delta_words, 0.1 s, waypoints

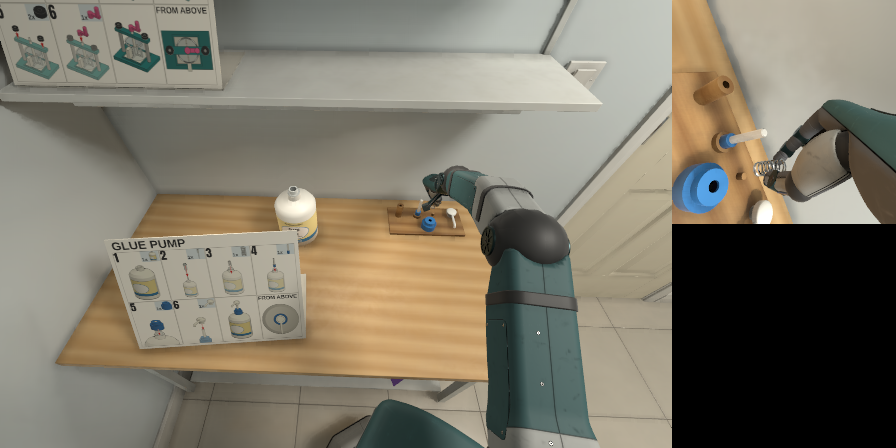R 322 687 675, 33 94 11, -28 -2 96, 4, tips 15 32 124, 16 58 125, 6 44 68. Base. Head 34 50. Camera 779, 0 77 64, 100 0 0

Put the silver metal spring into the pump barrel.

R left 108 up 47 near 41 tipaway 3 ccw 8 close 4t501513496i502487495m500500495 B500500499 E499499
